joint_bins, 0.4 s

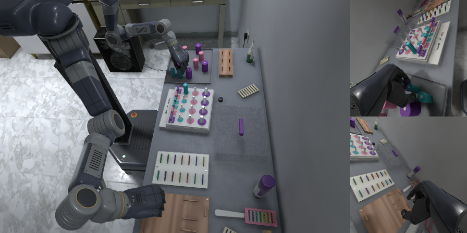R joints 61 60 15 53 26 -112 -83, 372 -632 247, 0 0 -100, 92 40 0, 17, tips 15 24 124, 15 69 126, 6 44 74, -10 40 66, -21 39 60. L joints -28 -11 19 109 25 -69 -38, 373 97 61, 0 0 -100, -71 70 0, 17, tips 15 -25 124, 15 -69 126, 6 -44 74, -10 -40 66, -22 -39 60. Torso joints 635. Base. Camera 529 -756 881, -15 55 -82, 99 9 -12

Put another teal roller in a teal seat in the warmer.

128 128 128 128 128 128 128 46 128 128 128 128 128 128 128 128 128 128 128 128 128 128 128 128 128 128 128 128 128 128 20 128 123 128 128 135 128 128 128 128 128 128 128 128 128 128 128 128 128 128
